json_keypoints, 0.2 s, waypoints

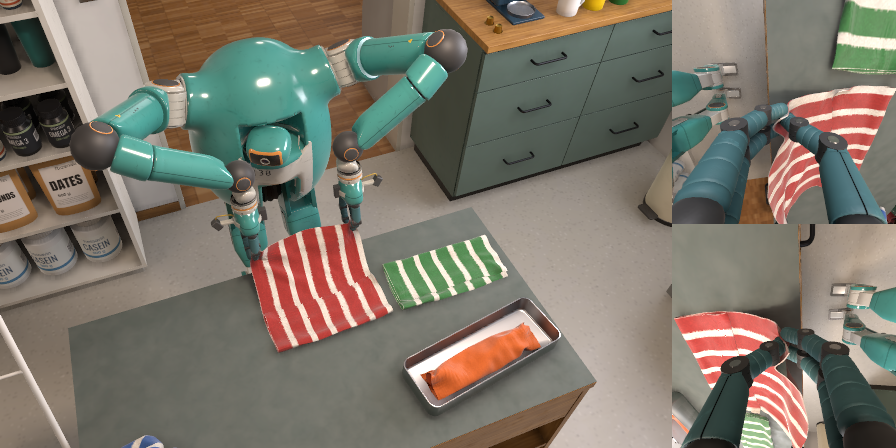R 345 -126 950, 16 0 -99, -99 2 -16, 0, tips 0 -3 146, 12 5 147, -12 4 147. L 339 134 950, 16 0 -99, 99 -2 16, 0, tips 0 3 146, 12 -4 147, -12 -5 147. Base. Camera 1264 -240 2101, -62 22 -76, 34 94 -1
{"right": {"points": [325.8, -125.8, 1068.3, 355.0, -125.9, 951.5, 335.3, -125.4, 948.3], "thumb": [0.0, -2.8, 145.9], "index": [11.5, 4.6, 146.6], "middle": [-11.5, 4.2, 147.0]}, "left": {"points": [318.8, 134.3, 1068.3, 348.4, 133.7, 951.6, 328.7, 134.0, 948.3], "thumb": [0.0, 3.4, 146.1], "index": [11.5, -3.9, 147.1], "middle": [-11.5, -4.7, 147.0]}, "base": [0.0, 0.0, 0.000]}

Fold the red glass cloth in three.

{"right": {"points": [362.8, -126.3, 1088.2, 388.4, -126.6, 970.5, 368.6, -126.2, 967.9], "thumb": [0.0, 23.9, 127.8], "index": [11.5, -15.8, 135.8], "middle": [-11.5, -17.7, 135.0]}, "left": {"points": [355.0, 132.9, 1089.0, 381.4, 133.1, 971.5, 361.6, 133.5, 968.7], "thumb": [0.0, -24.1, 128.0], "index": [11.5, 18.0, 135.1], "middle": [-11.5, 16.8, 135.2]}, "base": [0.2, -0.4, 0.000]}
